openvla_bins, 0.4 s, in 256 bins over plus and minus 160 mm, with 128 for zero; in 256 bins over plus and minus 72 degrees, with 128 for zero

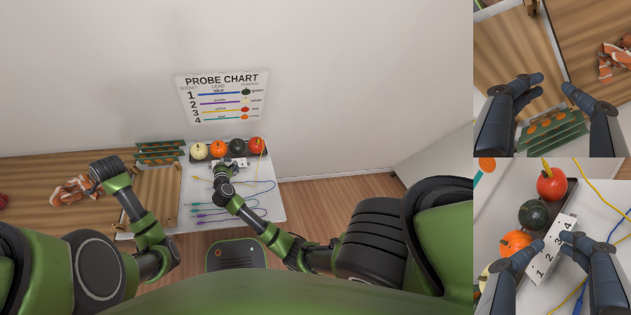R -24 33 818, 33 -26 91, 64 76 -1, 21, tips 0 -20 146, 12 18 146, -12 19 147. L -528 129 698, -20 55 81, -92 -40 4, 26, tips 0 22 145, 12 -21 147, -12 -21 147. Base. Camera 1701, 0 -54 -84

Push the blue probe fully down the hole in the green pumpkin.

89 175 134 89 104 157 44 128 128 128 128 128 128 128 128 128 128 128 128 128 128 128 52 128 128 128 128 128 128 128 128 128 128 128 128
